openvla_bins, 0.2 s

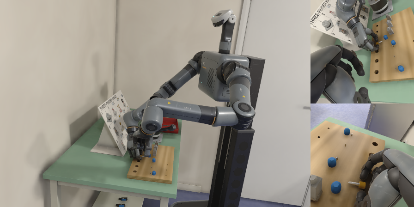R -79 288 1325, 30 91 30, -19 36 -91, 11, tips 17 27 107, 26 66 109, 6 44 75, -13 40 67. L -49 212 1054, -8 96 28, 38 29 -88, 12, tips 18 -27 108, 26 -66 109, 6 -44 75, -13 -40 66. Base. Camera 679, 8 -95 -29

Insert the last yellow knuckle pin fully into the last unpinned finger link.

128 129 129 128 128 128 30 128 128 128 128 128 128 128 128 128 128 128 128 128 128 128 128 128 128 30 128 128 128 128 128 128 128 128 128 128 128 128 128 128 128
